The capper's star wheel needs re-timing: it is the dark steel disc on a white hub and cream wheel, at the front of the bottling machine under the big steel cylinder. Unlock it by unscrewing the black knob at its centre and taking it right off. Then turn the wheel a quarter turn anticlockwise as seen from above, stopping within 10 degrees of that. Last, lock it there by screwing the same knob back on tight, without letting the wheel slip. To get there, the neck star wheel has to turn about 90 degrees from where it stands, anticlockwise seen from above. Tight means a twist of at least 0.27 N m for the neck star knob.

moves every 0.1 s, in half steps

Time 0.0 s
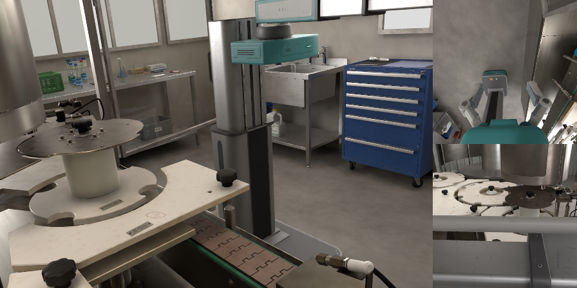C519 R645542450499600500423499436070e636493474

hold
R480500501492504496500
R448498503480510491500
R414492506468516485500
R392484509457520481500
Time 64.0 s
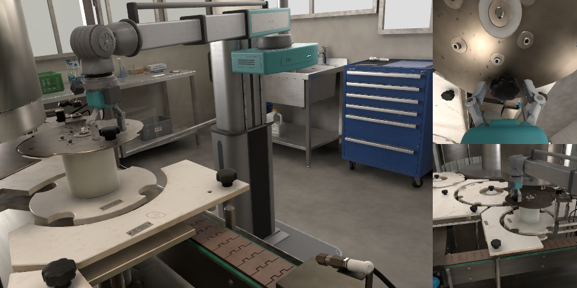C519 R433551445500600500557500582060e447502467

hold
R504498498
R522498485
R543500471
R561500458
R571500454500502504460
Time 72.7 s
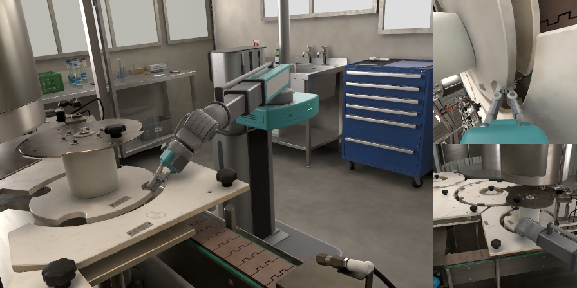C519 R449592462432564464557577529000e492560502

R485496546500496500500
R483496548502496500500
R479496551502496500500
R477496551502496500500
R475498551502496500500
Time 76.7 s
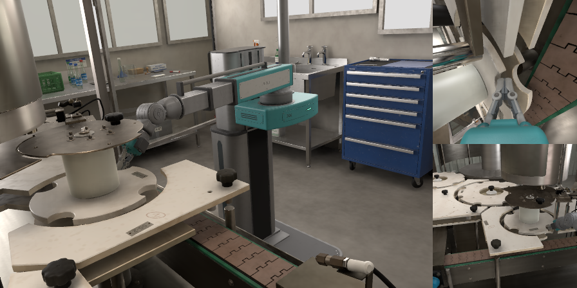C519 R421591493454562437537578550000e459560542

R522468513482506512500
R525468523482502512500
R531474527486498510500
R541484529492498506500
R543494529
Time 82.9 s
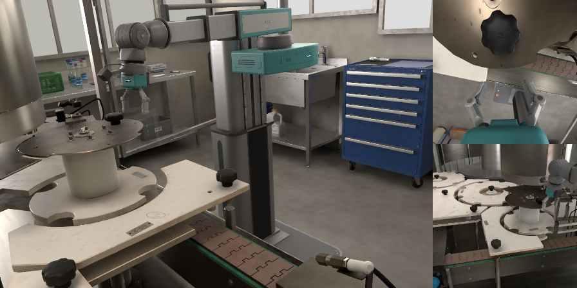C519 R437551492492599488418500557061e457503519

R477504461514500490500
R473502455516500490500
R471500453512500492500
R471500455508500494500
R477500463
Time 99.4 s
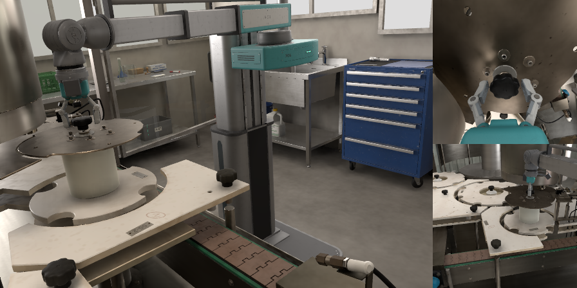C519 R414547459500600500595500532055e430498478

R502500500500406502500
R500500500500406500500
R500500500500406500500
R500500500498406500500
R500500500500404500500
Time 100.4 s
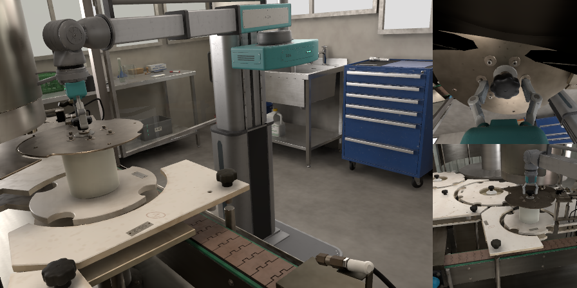C519 R414547459500600500448500585055e430498478

R500500500498404500500
R500500500500406500500
R500500500500408500500
R500500500500406500500
R500500502500404502500
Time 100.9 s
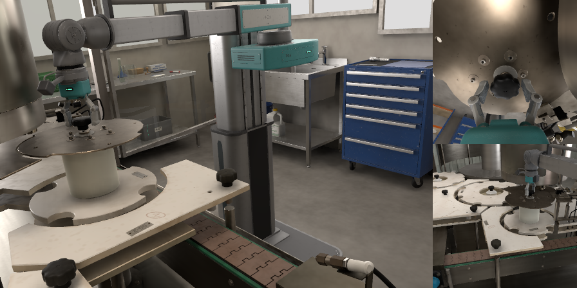C519 R414547459500600500401500512055e429498478

R500500500500406502500
R502500500500408500500
R500500500500406500500
R500500500498406500500
R500500500498408500482
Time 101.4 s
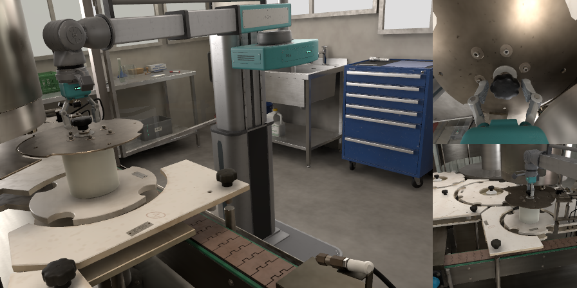C519 R414547459500600500428500430055e430498478

R500500500500434500500
R500500500500472500500
R500500500500524500500
R500500500500570500500
R502500500502592500500
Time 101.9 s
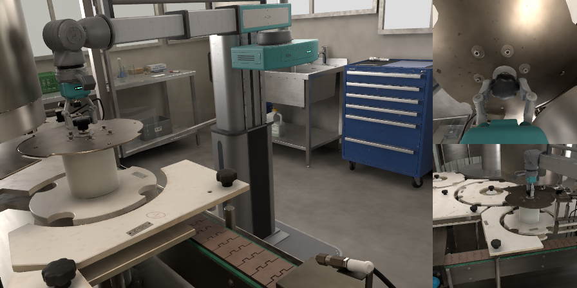C519 R414547458500600500420500440045e430498478

R502500500502596498500
R502500500500596498490
R502500502500598498500
R502500500500596498500
R502500500500596498500
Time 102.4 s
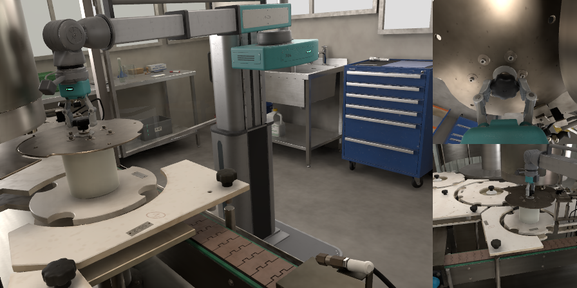C519 R414547459499600500403500526044e430498478

R502500500500598498500
R502500500500596498500
R502500500500596498500
R504500500500596498500
R504500500500596498500
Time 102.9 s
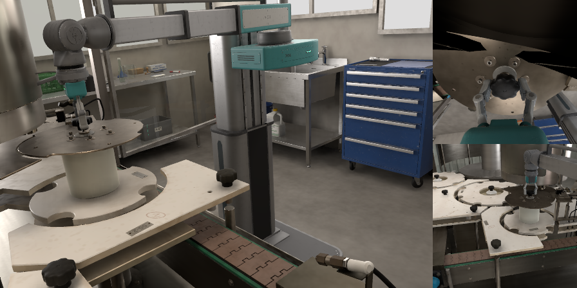C519 R414547459499600500462500592044e430498478

R504500500500596498500
R504500500500596498500
R504500500500596498500
R504500500500596498500
R502500498500594498500
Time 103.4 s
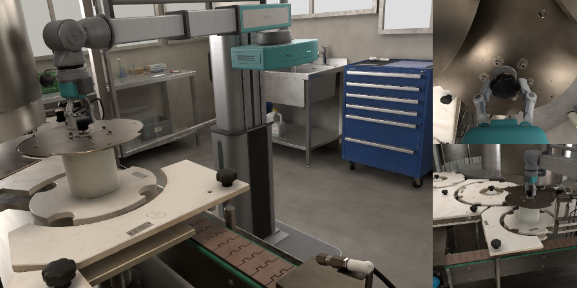C519 R414547459499600500550500587044e430498478

R502500498500594498500
R502500498500596498500
R502500498500596498500
R502498498500596498500
R502498498500596498500
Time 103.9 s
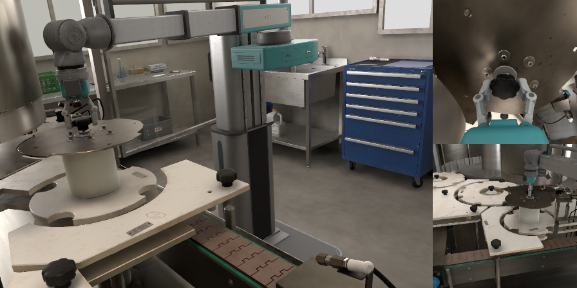C519 R414547459499600500599501513044e430498478

R502498498500594498500
R502498498500570498500
R502498498500532498500
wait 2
R502498502500500500500
hold
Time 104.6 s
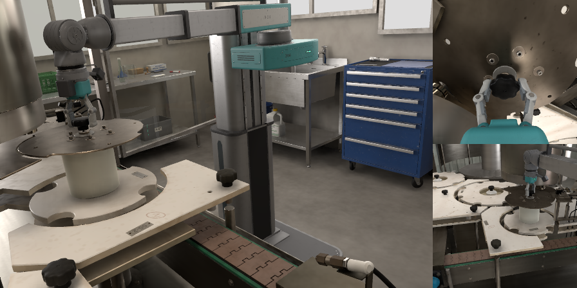C519 R414547459499600500596501473044e430498478

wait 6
R502498500500496500511
R502498498500486500500
R500498498498454500500
R500500500498422500500
R498500500500408500500
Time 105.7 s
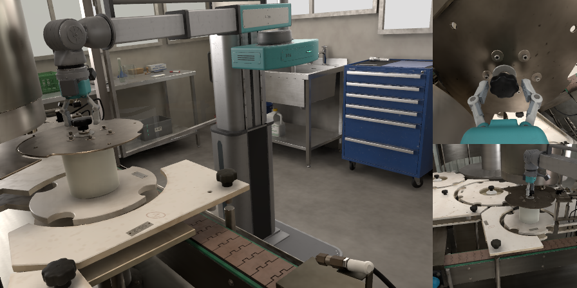C519 R415547459499600500600501497055e430498478

R500500500500408500500
R500500500500406500500
R500500500500406500500
R500500500500406500500
R500500500500406500500
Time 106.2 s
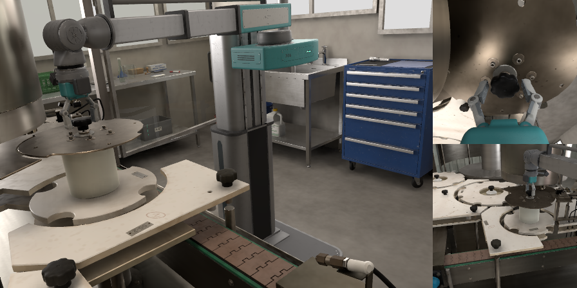C519 R414547459500600500558500581055e430498478

R500500500500406500500
R500500500500406500500
R500500500498406500500
R500500500498406500500
R500500500500406500500
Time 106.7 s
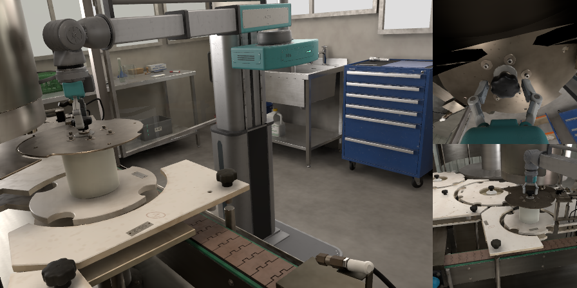C519 R414547459500600499473501596055e430498478

R500500500500404500500
R500500500500406500500
R500500500500406500500
R500500500498406500500
R500500500498406500500
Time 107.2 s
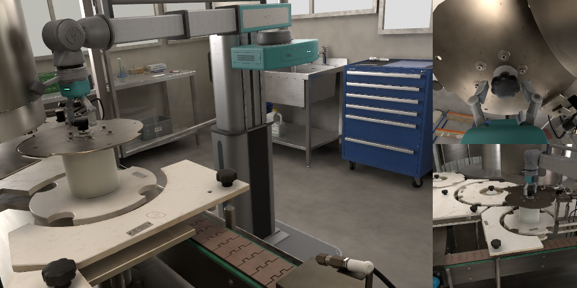C519 R414547459501600500408501538055e429498478

R500500500500406502500
R500500500500406502500
R502500500500406500500
R500500500500406500500
R500500500498406500500
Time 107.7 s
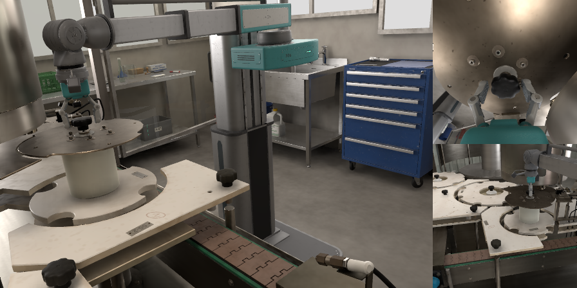C519 R414547459500600500413500451055e430498478

R500500500498408500482
R500500500500434500500
R500500500500472500500
R500500500500524500500
R500500500500570500500
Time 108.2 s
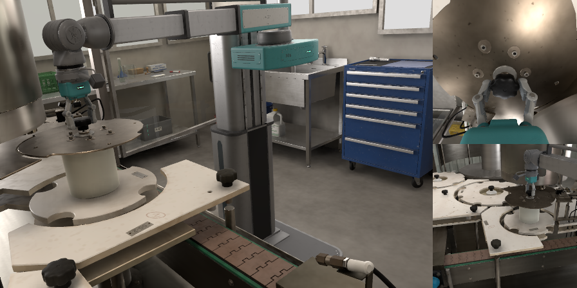C519 R414547459500600500438500422045e430498478

R500500500500590500500
R500500500502596500500
R502500500502598500490
R502500500500598500500
R502500502500596498500
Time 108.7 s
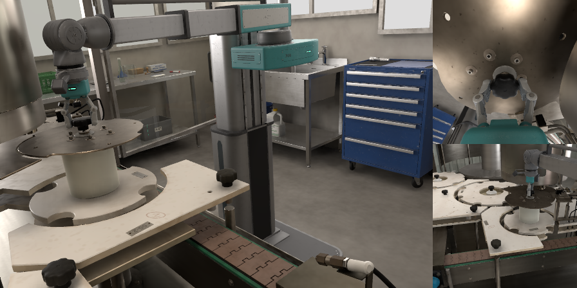C519 R414547458500600500400500499045e430498478

R502500500500598498500
R502500500502598498500
R502500500500596498500
R502500500500596498500
R502500500500596498500
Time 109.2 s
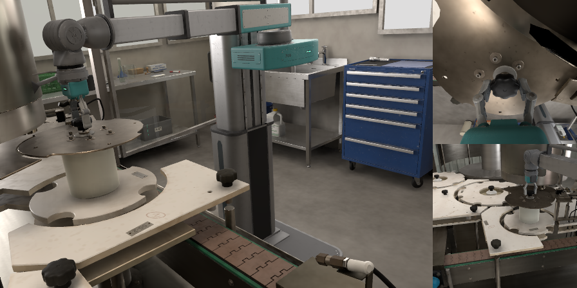C519 R414547459500600500438500579045e430498478

R504500500500596498500
R504500500500596498500
R504500500500596498500
R504500500500596498500
R504500500500594498500
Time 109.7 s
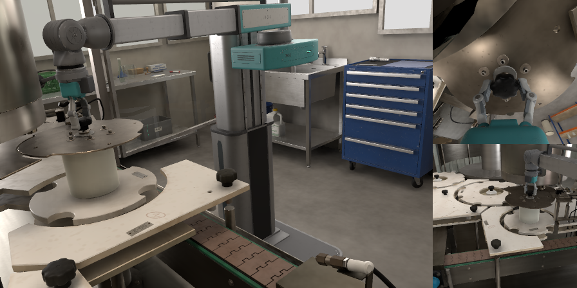C519 R414547459499600500525500597045e430498478

R504500500500596498500
R504500498500596498500
R502498498500596498500
R502498498500596498500
R502498498500596498500
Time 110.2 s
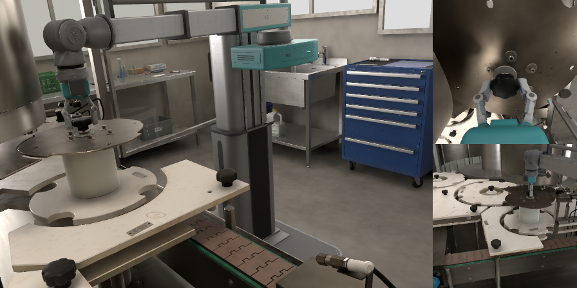C519 R414547459499600500592501540045e430498479

R502498498500596498500
R502498498500594498500
R502498498500570498500
R502498498500532498500
hold
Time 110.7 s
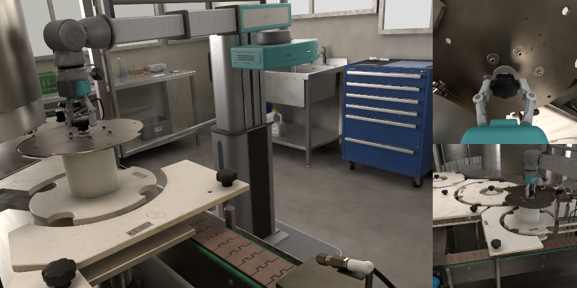C519 R414547459499600500596501473045e430498479

hold
R502498502500500500500
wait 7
R502498500500496500510
R502498498500486498500
R502498498500454498500
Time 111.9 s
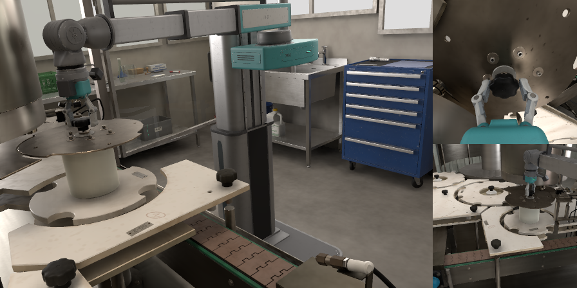C519 R415547459500600500597500477048e430498478

R500498500498422500500
R500500500498408502500
R498502500500406502500
R500500500500406500500
R500500500500406500500
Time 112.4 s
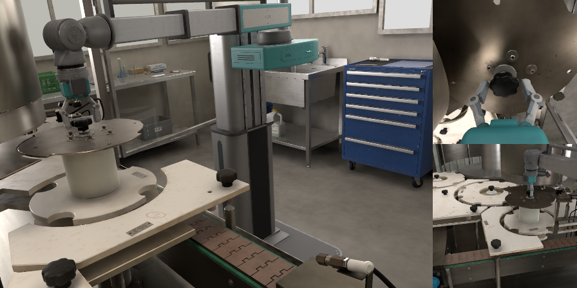C519 R415547459500600500578500563055e430498478

R500500500500406500500
R500500500500406500500
R500500500500406500500
R500500500498406500500
R500500500498404500500
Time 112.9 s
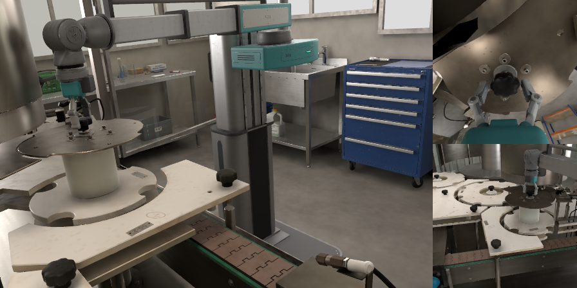C519 R414547459500600500508500600055e430498478

R500500500500406500500
R500500500500408500500
R500500500500406500500
R500500500500406500500
R500500500498404500500
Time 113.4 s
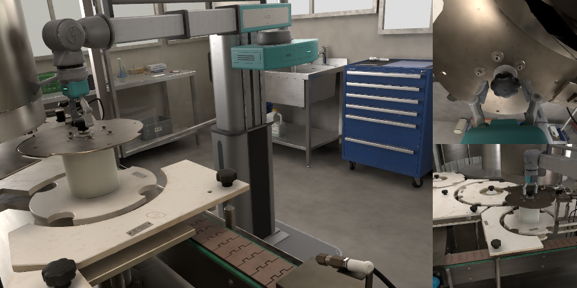C519 R414547459500600500421500561055e430498478

R500500500498406500500
R500500500500406502500
R500500500500406502500
R500500500500406500500
R500500500500406500500
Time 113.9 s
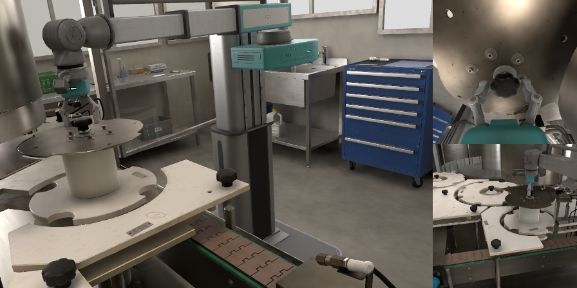C519 R414547459500600500401500486055e430498478

R500500500498404500500
R502500500498406500500
R500500500500410500482
R500500500500434500500
R500500500500472500500
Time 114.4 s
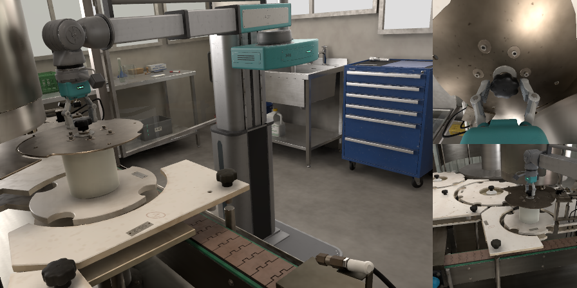C519 R414547459500600500444500417047e430498478

R500500500500522500500
R500500500500568500500
R500500500500592500500
R500500500502598500500
R500500500502596500500
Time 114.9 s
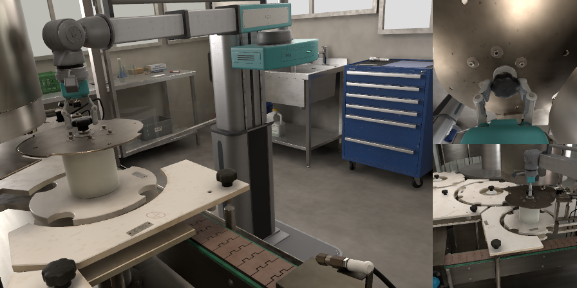C519 R414547458500600500404500473045e430498478

R500500502500594500500
R500500502500596500500
R502500502502596498500
R502500502502594498500
R502500502502596498500
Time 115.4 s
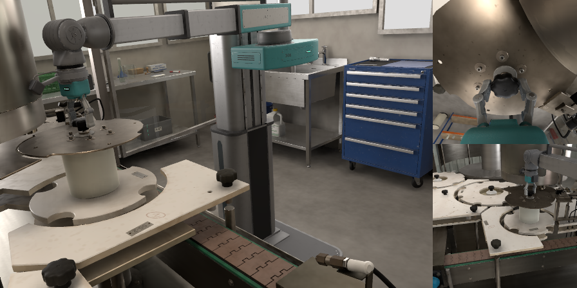C519 R414547458500600500419500559045e430498478

R502500502500596498500
R502500502500596500500
R502500502502596498500
R504498502500596498500
R504498500500596500500
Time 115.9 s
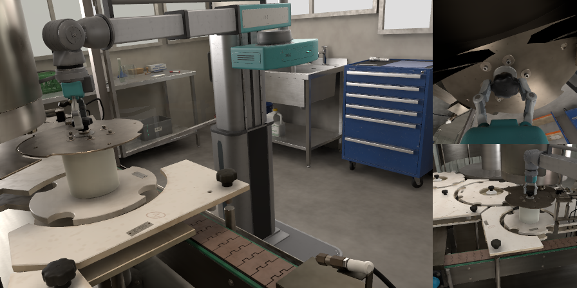C519 R414547459500600500497500600045e430498479

R504498500500596500500
R504498500500596498500
R504498500500596498490
R504498500500594500500
R504498500502596500500
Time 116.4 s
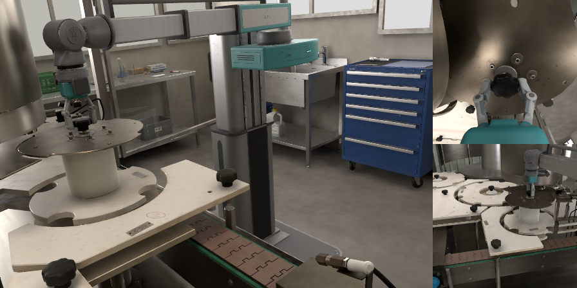C519 R414547459499600500571501570045e430498479

R504498498502596498500
R504498498500596498500
R504498498500596498500
R502498498500596498500
R502498498500570498500
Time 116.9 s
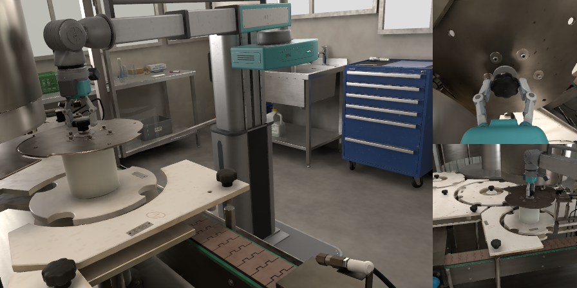C519 R414547459499600500598501480045e430498479

R502498498500530498500
hold
R502498498500500498500
R502498502500500500500
hold
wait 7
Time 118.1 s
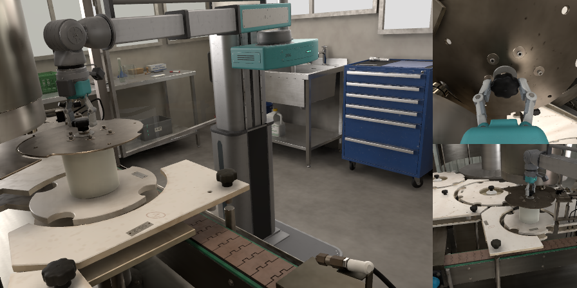C519 R414547459499600500596501473045e430498479

R502498500500496498511
R502498498500486498500
R502498498498454498500
R504496498498422498500
R500500500500410500500
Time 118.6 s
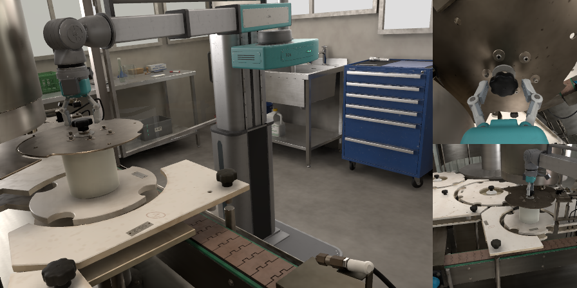C519 R415546459500600500599500515056e430498478

R498502500500406500500
R500500500500406500500
R500498502500406500500
R500500500500406500500
R500500500498406500500
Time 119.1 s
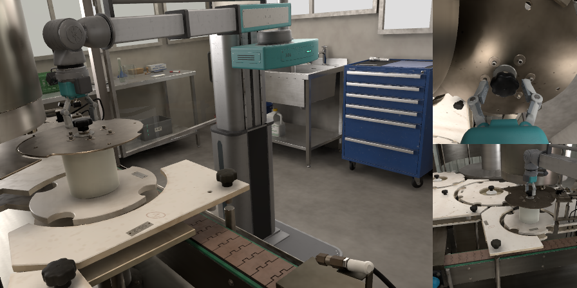C519 R414547459500600500550500586056e430498478

R500500500498406500500
R500500500500406500500
R500500500500404500500
R500500500500406500500
R500500500500406500500
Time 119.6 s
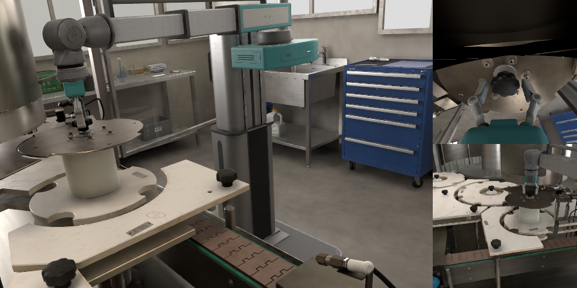C519 R414547459500600500464500593056e430498479

R500500500500406500500
R500500500500406500500
R500500500500406500500
R500500500498406500500
R500500500498406500500
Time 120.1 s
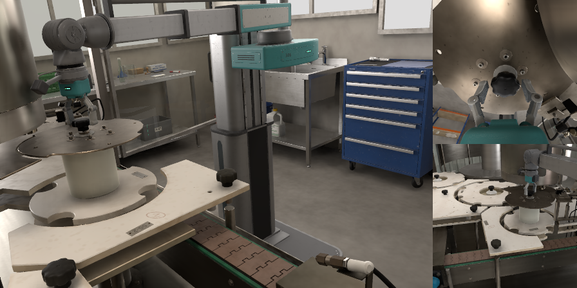C519 R414547459501600500405501530056e429498478

R500500500500406502500
R500500500500406502500
R502500500500406500500
R500500500500404500500
R500500500500406500500
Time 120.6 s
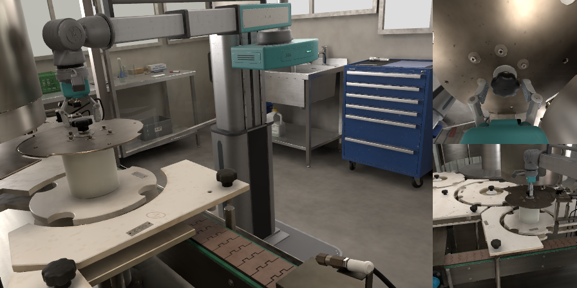C519 R414547459500600500417500444056e430498478

R500500500498408500482
R500500500498434500500
R500500500500472500500
R500500500502524500500
R500500500500570500500
